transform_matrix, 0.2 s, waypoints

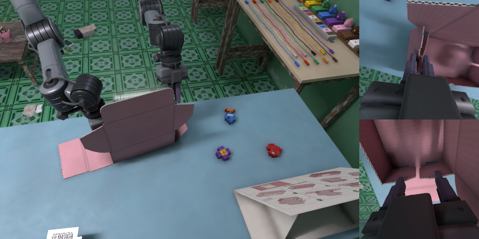R 543 -139 86, 1 0 -100, 100 -6 1, 65. L 557 121 151, 40 -9 -91, -8 -99 7, 15. Base. Camera 1027 -154 748, -51 33 -79, 48 88 6
right matrix: 0.056 0.998 0.006 0.543 0.998 -0.056 0.001 -0.139 0.001 0.006 -1.000 0.086; gripper: 0.065
left matrix: 0.911 -0.081 0.404 0.557 -0.047 -0.995 -0.094 0.121 0.410 0.066 -0.910 0.151; gripper: 0.015
base: 0.000 0.000 0.000

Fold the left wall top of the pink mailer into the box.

right matrix: 0.055 0.998 -0.015 0.536 0.998 -0.055 0.003 -0.138 0.002 -0.015 -1.000 0.071; gripper: 0.066
left matrix: 0.914 -0.081 0.398 0.555 -0.045 -0.994 -0.098 0.126 0.403 0.072 -0.912 0.150; gripper: 0.030
